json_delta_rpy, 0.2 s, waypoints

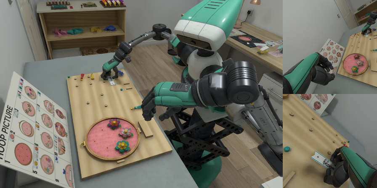R 515 -278 834, 1 0 -100, 98 18 1, 14, tips 17 26 106, 17 66 107, 7 44 69, -10 40 61, -21 40 56. L 439 382 1157, 20 -16 -97, -77 59 -26, 12, tips 15 -33 125, 21 -60 125, 4 -60 126, -12 -61 122, -28 -63 109. Base. Camera 583 724 1504, -21 -76 -61, -97 22 6

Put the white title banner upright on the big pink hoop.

{"right": {"position": {"x": 0.2, "y": 0.0, "z": 0.6}, "rotation": {"roll": 0.0, "pitch": 0.1, "yaw": 0.0}, "grip": 0.00, "thumb": {"thumb_x": 0.8, "thumb_y": 4.3, "thumb_z": -2.0}, "index": {"index_x": 1.0, "index_y": -7.0, "index_z": -2.0}, "middle": {"middle_x": 0.0, "middle_y": 0.0, "middle_z": -2.4}, "ring": {"ring_x": -0.1, "ring_y": -0.1, "ring_z": -1.7}, "little": {"little_x": -0.1, "little_y": -0.3, "little_z": -1.7}}, "left": {"position": {"x": 0.7, "y": -0.1, "z": -0.2}, "grip": 0.13, "thumb": {"thumb_x": -0.1, "thumb_y": 0.4, "thumb_z": -0.1}, "index": {"index_x": 0.0, "index_y": 0.0, "index_z": 0.3}, "middle": {"middle_x": 0.0, "middle_y": -0.1, "middle_z": 0.1}, "ring": {"ring_x": 0.0, "ring_y": 0.4, "ring_z": 0.0}, "little": {"little_x": 0.2, "little_y": -0.4, "little_z": 0.0}}, "base": {"forward": 0.0, "left": -0.1, "turn_left": 0.0}}
